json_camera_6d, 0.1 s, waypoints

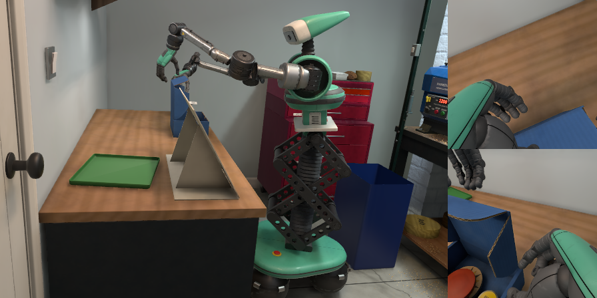R -213 -294 1951, 20 92 -35, -92 5 -40, 17, tips 15 24 124, 15 69 126, 6 44 74, -10 40 66, -22 39 59. L -244 -342 1768, 27 72 64, 91 -40 6, 46, tips 15 -17 124, 21 -78 125, 4 -78 125, -12 -78 122, -28 -80 110. Base. Camera 1303, 8 -96 -28
{"right": {"position": [-0.213, -0.294, 1.951], "rotation": [0.350, -0.399, -0.848, -0.916, 0.045, -0.400], "gripper": 0.017, "thumb": [0.015, 0.024, 0.124], "index": [0.015, 0.069, 0.126], "middle": [0.006, 0.044, 0.074], "ring": [-0.010, 0.040, 0.066], "little": [-0.022, 0.039, 0.059]}, "left": {"position": [-0.244, -0.342, 1.768], "rotation": [-0.302, -0.569, 0.765, 0.915, -0.399, 0.064], "gripper": 0.046, "thumb": [0.015, -0.017, 0.124], "index": [0.021, -0.078, 0.125], "middle": [0.004, -0.078, 0.125], "ring": [-0.012, -0.078, 0.122], "little": [-0.028, -0.080, 0.110]}, "base": [0.000, 0.000, 0.000]}

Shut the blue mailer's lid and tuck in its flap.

{"right": {"position": [-0.213, -0.294, 1.949], "rotation": [0.350, -0.398, -0.848, -0.916, 0.046, -0.399], "gripper": 0.017, "thumb": [0.015, 0.024, 0.124], "index": [0.016, 0.069, 0.126], "middle": [0.006, 0.044, 0.074], "ring": [-0.010, 0.040, 0.066], "little": [-0.021, 0.039, 0.059]}, "left": {"position": [-0.243, -0.338, 1.769], "rotation": [-0.304, -0.571, 0.762, 0.916, -0.395, 0.069], "gripper": 0.046, "thumb": [0.015, -0.016, 0.125], "index": [0.021, -0.078, 0.125], "middle": [0.004, -0.078, 0.125], "ring": [-0.012, -0.078, 0.122], "little": [-0.028, -0.080, 0.110]}, "base": [0.000, 0.000, -0.001]}
